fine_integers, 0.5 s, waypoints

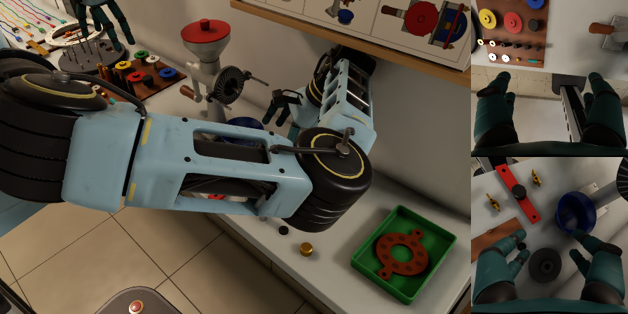R 495 -184 70, -22 52 -83, 61 73 30, 67, tips 19 -42 131, 19 42 131, -19 41 131, -19 -41 131. L 417 253 223, 0 0 -100, 0 -100 0, 112, tips 19 66 131, 19 -66 131, -19 -66 131, -19 66 131. Base. Camera -2 -539 595, 52 51 -69, 64 -76 -8
49520,-18432,6999,-8097,-25632,-6288,6739,1856,-4198,13100,1857,4161,13122,-1857,4121,13114,-1857,-4120,13122,41712,25266,22276,31415,10,-36,11170,1858,6610,13104,1857,-6607,13105,-1857,-6607,13105,-1857,6613,13101,0,0,0

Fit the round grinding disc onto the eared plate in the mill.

52590,-20144,3936,-3644,-30152,-1803,6722,1856,-4150,13100,1857,4185,13116,-1857,4198,13113,-1857,-4198,13120,41717,25286,22269,31408,10,-23,11170,1858,6610,13105,1857,-6607,13105,-1857,-6607,13105,-1857,6613,13102,3,12,-1
